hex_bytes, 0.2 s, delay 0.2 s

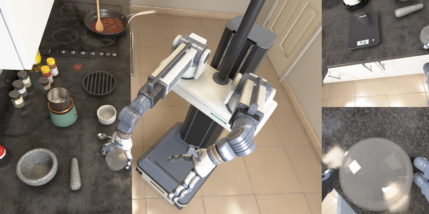R -52 1012 485, -17 95 -26, -84 0 54, 101, tips 0 -59 147, 12 59 148, -12 59 148. L 145 759 311, -70 68 -20, 1 29 96, 126, tips 0 75 145, 12 -74 147, -12 -74 147. Camera 1033, 11 78 61, 99 -14 0

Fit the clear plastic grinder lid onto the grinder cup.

7F580581D8008008001F3800800800800800800800800800800800800800800800000800800800800800800800800800
